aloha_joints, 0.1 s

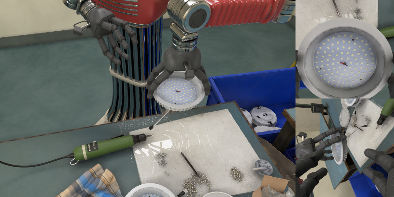R joints 117 4 -116 111 17 -15 -83, 401 255 268, 15 86 -48, -8 -47 -88, 69, tips 18 -43 147, 18 42 147, -18 41 147, -18 -41 147. L joints 68 81 -55 114 -89 99 -21, 407 439 206, -1 -3 -100, 61 -80 2, 126, tips 19 81 142, 18 -80 142, -18 -82 141, -18 81 142. Torso joints 404. Camera 886 648 689, -59 -38 -71, -54 84 -1
[1.179, 1.419, -0.958, 1.993, -1.545, 1.726, -0.364, 1.00, 0.019, 0.081, 0.142, 0.018, -0.080, 0.142, -0.018, -0.082, 0.141, -0.018, 0.081, 0.142, 2.049, 0.067, -2.022, 1.930, 0.305, -0.267, -1.457, 0.55, 0.018, -0.043, 0.147, 0.018, 0.042, 0.147, -0.018, 0.041, 0.147, -0.018, -0.041, 0.147, 0.404]

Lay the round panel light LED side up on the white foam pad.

[1.109, 1.512, -0.985, 1.981, -1.564, 1.616, -0.624, 1.00, 0.018, 0.058, 0.149, 0.018, -0.045, 0.151, -0.018, -0.045, 0.151, -0.018, 0.045, 0.151, 2.064, 0.108, -2.027, 1.976, 0.299, -0.266, -1.457, 0.63, 0.018, -0.049, 0.147, 0.018, 0.048, 0.146, -0.018, 0.047, 0.147, -0.018, -0.048, 0.147, 0.404]
